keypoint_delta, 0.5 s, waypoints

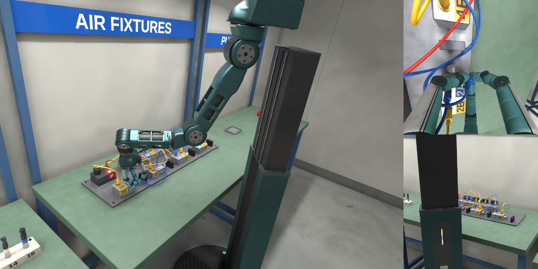R -208 668 910, 28 96 -1, 45 -14 -88, 7, tips 0 -12 151, 11 6 151, -10 6 150. Base. Camera 730, 5 41 91, 99 -12 0

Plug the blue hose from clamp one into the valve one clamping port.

R503489501489504520511497478t500529479i465479467m534481469 B500500500
